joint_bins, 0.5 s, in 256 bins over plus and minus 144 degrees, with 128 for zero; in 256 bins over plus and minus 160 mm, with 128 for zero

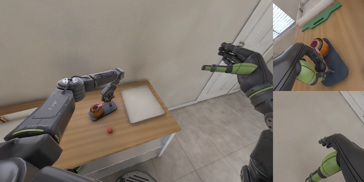R joints 34 30 0 143 30 -65 95, 455 -163 499, 58 81 -2, 77 -54 35, 96, tips 15 -12 123, 21 106 124, 4 106 125, -13 107 122, -28 104 102. L joints 82 29 -98 52 80 -113 160, 523 340 95, -3 0 -100, 74 -67 -2, 26, tips 16 -26 124, 24 -67 125, 6 -67 125, -10 -40 66, -21 -39 59. Torso joints 444. Base. Camera 105 19 619, 72 17 -67, 23 -97 0

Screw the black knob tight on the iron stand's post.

128 128 128 128 128 128 128 255 128 128 128 128 128 128 128 128 128 128 128 128 128 128 128 128 129 127 131 127 129 126 21 131 104 120 127 137 125 127 137 124 128 128 124 129 128 125 128 128 128 128
